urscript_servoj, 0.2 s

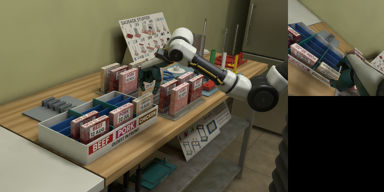R joints 29 5 90 -12 -86 25, 567 -309 154, -1 1 -100, 87 -49 -1, 19, tips 15 24 124, 15 71 125, 7 44 73, -10 41 66, -22 40 59. Torso joints 448. Base. Camera 497 906 638, 6 -92 -39, -99 -10 6
servoj([0.5068, 0.0828, 1.5668, -0.2108, -1.4992, 0.4428])
rq_move(205)
set_thumb([0.015, 0.024, 0.124])
set_index([0.015, 0.071, 0.125])
set_middle([0.007, 0.044, 0.073])
set_ring([-0.010, 0.041, 0.066])
set_little([-0.022, 0.040, 0.059])
set_torso([0.448])
set_base([0.000, 0.000, 0.0000])

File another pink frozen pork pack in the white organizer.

servoj([0.4067, 0.2309, 1.6975, -0.0648, -1.5387, 0.4616])
set_thumb([0.015, 0.023, 0.124])
set_middle([0.007, 0.044, 0.075])
set_ring([-0.010, 0.040, 0.066])
set_base([0.000, 0.000, 0.0001])
